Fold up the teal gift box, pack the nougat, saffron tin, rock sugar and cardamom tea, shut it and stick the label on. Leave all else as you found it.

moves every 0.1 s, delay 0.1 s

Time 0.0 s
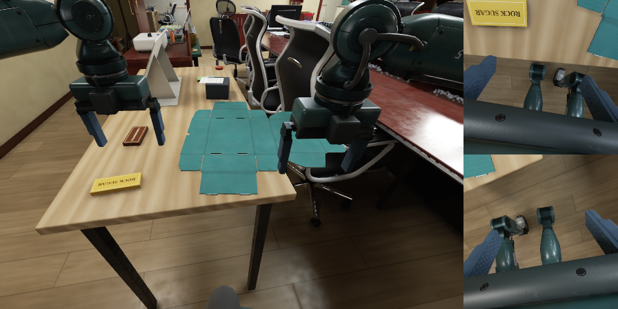C538 R539563319500600500600500503110e608521291 L450559336501600500600499503110e394516287 E498538

hold
E509501
E531502
E564504
E598506
E625507
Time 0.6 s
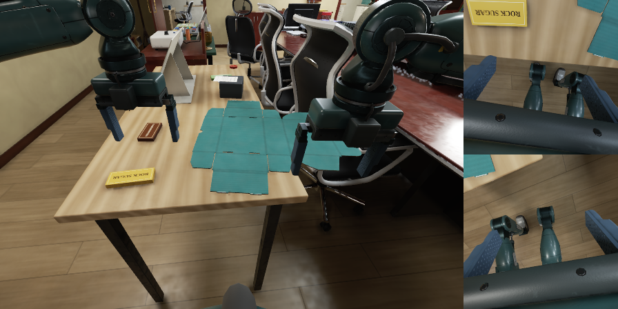C538 R552562312500600501599500488110e616520275 L467559343501600500599499488110e404516303 E507539

E641508
E643508
E631508
E606506
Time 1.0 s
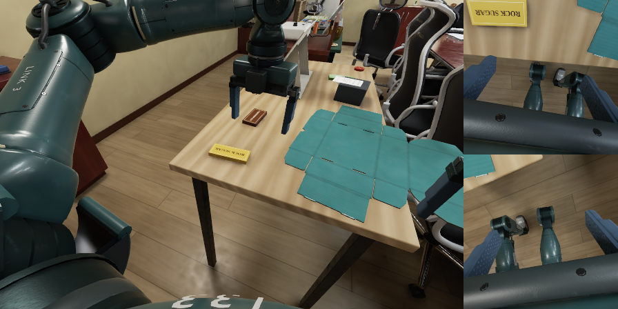C540 R589562271500600501577500436110e622520204 L534558343501600500576499436110e460515344 E540541

E571504
hold
hold
hold
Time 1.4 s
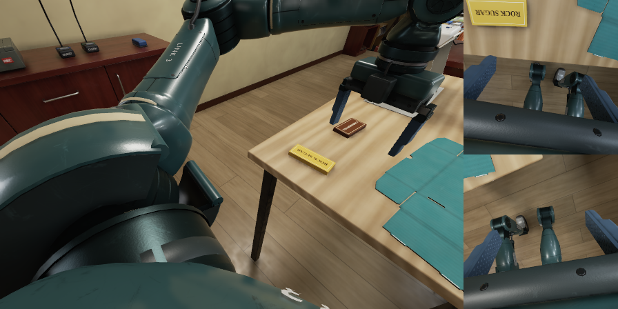C541 R597561243500600501554500416110e609519169 L567558328501600500554499416110e496515351 E557542

hold
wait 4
B500501499
B499503498
B499505497
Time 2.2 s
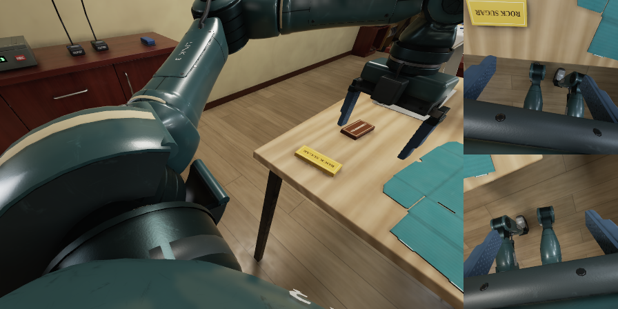C541 R597561242500600501553500415110e608519168 L568558327501600500553499415110e497515352 E558542

B499506496
B499507494
B498508493
B498510493
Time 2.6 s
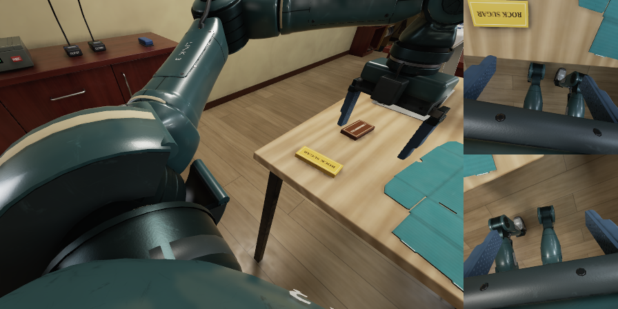C541 R597561242500600501553500415110e608519168 L568558327501600500553499415110e497515352 E558542

B498511492
B498512491
B497514490
B497515489
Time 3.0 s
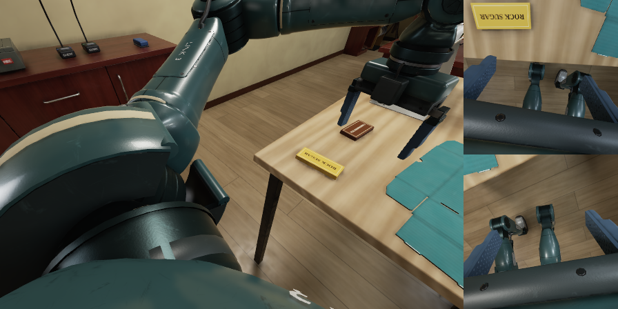C541 R597561242500600501553500415110e607519168 L568558327501600500553499415110e497515352 E558542

B497517487
B497518486
B496519485
B496520485
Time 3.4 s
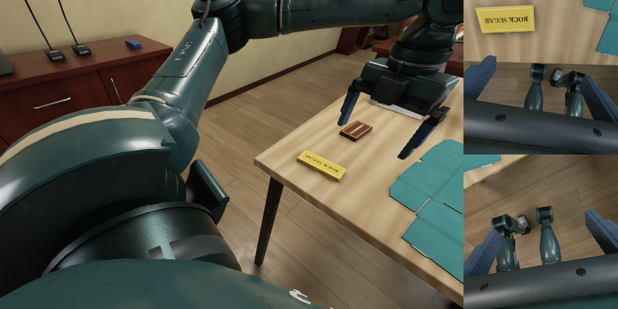C541 R597561242500600501553500415110e607519168 L568558327501600500553499415110e497515352 E558542

B496521484
B496523483
B496524482
B496525482
